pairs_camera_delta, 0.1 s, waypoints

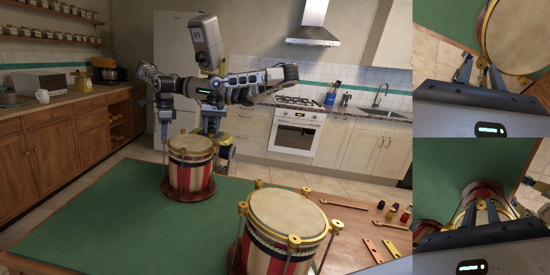R -172 -4 884, -9 93 36, -24 -37 90, 22. L 24 -30 965, -9 93 36, -100 -8 -4, 38. Base. Camera 572, 8 -93 -36

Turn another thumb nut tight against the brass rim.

R: position x=+2 y=+0 z=+0 rotation rx=+0.1 ry=-0.1 rz=-0.6 grip=-22 | L: position x=-1 y=+10 z=+4 rotation rx=+3.4 ry=-37.8 rz=-14.7 | base forward=+0 left=+0 turn_left=+0.0
